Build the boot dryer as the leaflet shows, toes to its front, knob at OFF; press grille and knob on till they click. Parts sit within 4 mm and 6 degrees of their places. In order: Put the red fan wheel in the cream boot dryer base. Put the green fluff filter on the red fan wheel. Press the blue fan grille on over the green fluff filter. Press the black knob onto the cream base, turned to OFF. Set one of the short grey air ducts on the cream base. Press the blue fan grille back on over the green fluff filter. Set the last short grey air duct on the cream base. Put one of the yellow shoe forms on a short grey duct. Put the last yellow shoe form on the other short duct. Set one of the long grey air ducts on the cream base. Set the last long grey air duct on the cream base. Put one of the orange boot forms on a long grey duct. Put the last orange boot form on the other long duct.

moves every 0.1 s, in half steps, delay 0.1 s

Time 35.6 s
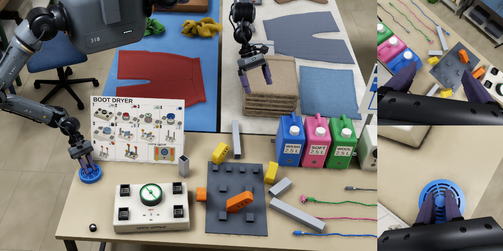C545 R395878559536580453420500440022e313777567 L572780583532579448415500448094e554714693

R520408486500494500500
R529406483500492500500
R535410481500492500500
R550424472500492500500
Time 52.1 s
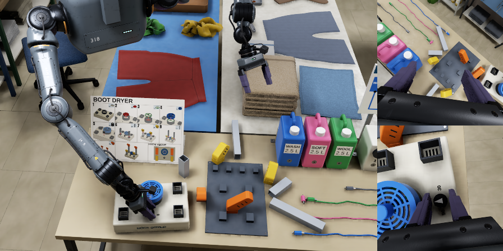C545 R468869498547588503507500400037e385770536 L571780583532579448415500448094e554714693

R492450509500502500525
R474448527499512497500e404520500
R456458546501522494500e379536518
R440464560501526491500e371530527
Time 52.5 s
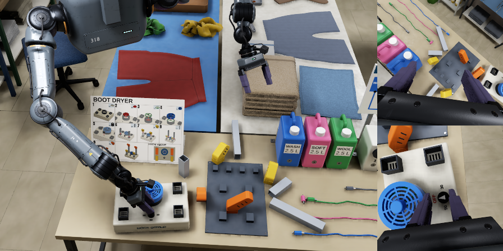C545 R466861500548588500503499400036e373771534 L572780583532579447415500448094e554714693

R441474581502528492500
R437476572501532491500
R436474562499532490500
R434478565499532490500
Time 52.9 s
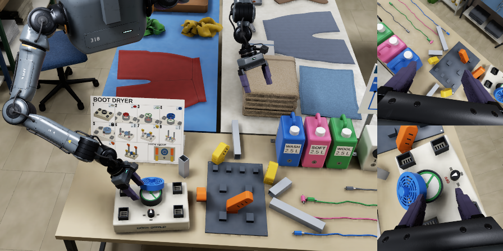C545 R453853513552585489480499402062e346776541 L572780583532579448415500448094e554714693

R436478566499532490500
R438478563498530492500
R440480560497530493500
R451484550497526493500
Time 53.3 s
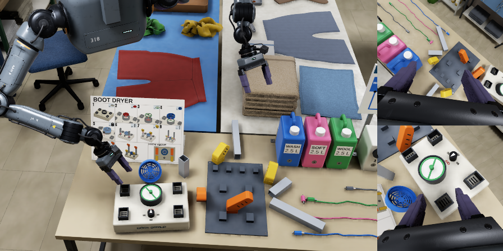C545 R438848527553581475458500409062e325774550 L571780583532579447415500448094e554714693

R464490536498518496500
R479496520499510497500
hold
R500500500
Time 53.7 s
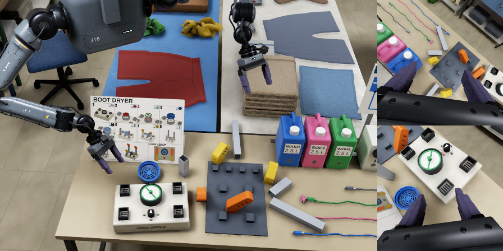C545 R429845535551579466445500417062e316772556 L571780583532579448415500448094e554714693

hold
hold
hold
hold
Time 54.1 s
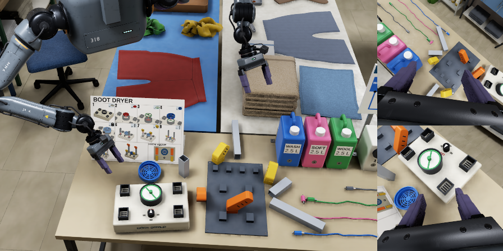C545 R430845535551579466445500417062e316772556 L571780583532579448415500448094e554714693

hold
B500501499
B502506492
B504515479
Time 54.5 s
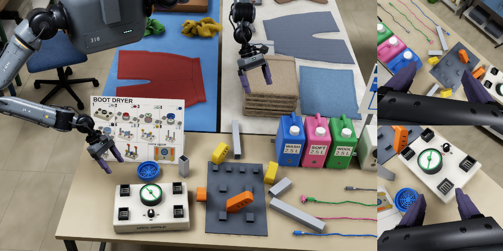C545 R430845535551579466445500417062e316772557 L571780583532579447415500448094e554714693

B507525465
B511535452
B513542442
B515548434
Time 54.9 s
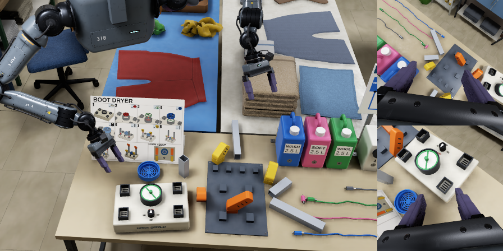C545 R429845536548579461437500423062e319772569 L575780570527579445410500456094e569714681

B516551430
B517551429
B517549431
R498500499 B515545437
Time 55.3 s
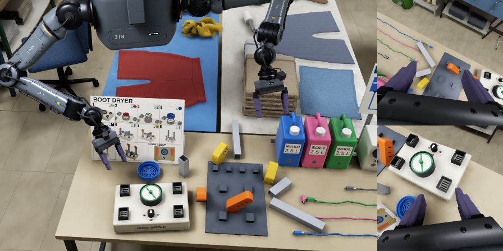C545 R431845538539579452422500438062e329772593 L580780540515579440403500476094e597714650

B512539446
B510531456
B507522469
B503512484
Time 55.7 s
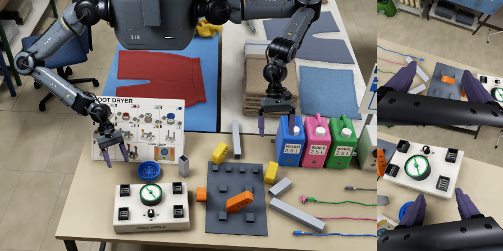C545 R432845540530579446412500452062e341772611 L580780516504579439400500493094e615714621

hold
hold
hold
hold
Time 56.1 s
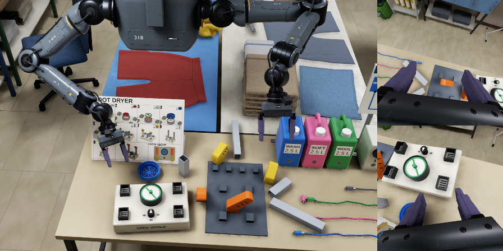C545 R432845540528579445411500455062e343772614 L579780512502579439400500496094e617714616

hold
hold
R529504510500496500500
R560508525498492499500
